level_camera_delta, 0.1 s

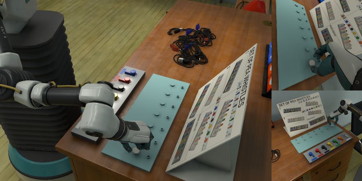R 3 655 480, 4 100 3, 90 -5 43, 28, tips 15 25 125, 24 68 125, 6 68 126, -10 40 66, -22 39 59. Camera 701, 0 66 75, 100 0 0

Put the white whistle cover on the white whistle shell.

R500501499499500500499t500500500i500500500m500500500r500500500l500500500
